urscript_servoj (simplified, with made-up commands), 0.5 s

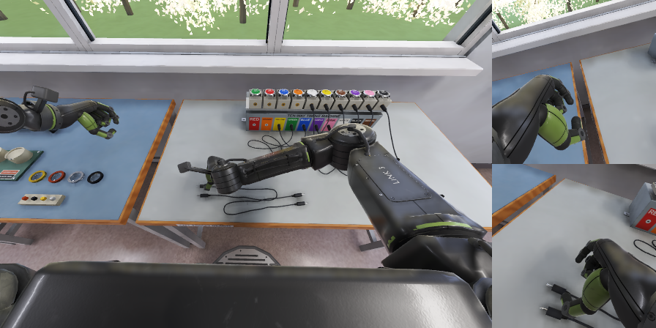R joints 74 6 -104 107 27 -71 124, 389 152 35, -3 42 -91, 100 2 -2, 40, tips 15 9 116, 15 85 117, 7 43 74, -10 41 66, -21 39 59. L joints 74 93 -75 107 93 -42 31, 468 416 192, 14 -40 -91, -98 -18 -8, 12, tips 17 -28 106, 17 -67 108, 6 -44 74, -10 -40 66, -21 -39 60. Torso joints 450. Base. Head 1 56. Camera 94 5 557, 56 1 -83, 2 -100 0
right: servoj([1.2956, 0.0978, -1.8232, 1.8619, 0.4656, -1.2456, 2.1588])
right: rq_move(149)
right: set_thumb([0.015, 0.009, 0.116])
right: set_index([0.015, 0.085, 0.117])
right: set_middle([0.007, 0.043, 0.074])
right: set_ring([-0.010, 0.041, 0.066])
right: set_little([-0.021, 0.039, 0.059])
left: servoj([1.2926, 1.6220, -1.3087, 1.8646, 1.6285, -0.7248, 0.5331])
left: rq_move(222)
left: set_thumb([0.017, -0.028, 0.106])
left: set_index([0.017, -0.067, 0.108])
left: set_middle([0.006, -0.044, 0.074])
left: set_ring([-0.010, -0.040, 0.066])
left: set_little([-0.021, -0.039, 0.060])
set_torso([0.450])
set_base([0.000, 0.000, 0.0000])
set_head([0.0213, 0.9697])

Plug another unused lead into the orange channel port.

right: servoj([1.2631, 0.0608, -1.8255, 1.8259, 0.4444, -1.2843, 2.1939])
right: set_ring([-0.010, 0.040, 0.065])
right: set_little([-0.021, 0.040, 0.059])
left: servoj([1.2927, 1.6219, -1.3086, 1.8649, 1.6278, -0.7250, 0.5339])
left: set_index([0.017, -0.067, 0.107])
left: set_middle([0.007, -0.043, 0.074])
left: set_ring([-0.010, -0.040, 0.065])
